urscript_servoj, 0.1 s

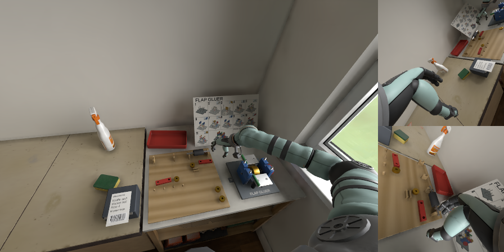R joints 22 69 -30 98 83 -49 10, 480 -360 827, -1 1 -100, 89 45 0, 48, tips 13 9 104, 18 69 105, 3 70 105. L joints -14 87 45 122 129 -90 26, 358 379 1119, 0 0 -100, -87 50 0, 64, tips 13 -1 104, 17 -78 106, 3 -77 105. Torso joints 263. Base. Head -22 36. Camera 128 -33 1397, 69 -30 -66, -37 -93 4
servoj([0.3789, 1.1988, -0.5314, 1.7064, 1.4503, -0.8568, 0.1709]) # right
rq_move(104) # right
set_thumb([0.013, 0.009, 0.104]) # right
set_index([0.018, 0.069, 0.105]) # right
set_middle([0.003, 0.070, 0.105]) # right
servoj([-0.2418, 1.5199, 0.7789, 2.1376, 2.2524, -1.5657, 0.4567]) # left
rq_move(53) # left
set_thumb([0.013, -0.001, 0.104]) # left
set_index([0.017, -0.078, 0.106]) # left
set_middle([0.003, -0.077, 0.105]) # left
set_torso([0.263])
set_base([0.000, 0.000, 0.0000])
set_head([-0.3835, 0.6269])

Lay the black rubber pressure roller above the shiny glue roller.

servoj([0.4777, 1.0086, -0.5728, 1.6612, 1.0497, -1.0122, 0.7291]) # right
set_middle([0.003, 0.069, 0.105]) # right
servoj([-0.2419, 1.5192, 0.7788, 2.1371, 2.2529, -1.5657, 0.4559]) # left
set_base([0.000, 0.000, 0.0002])
set_head([-0.3807, 0.6284])
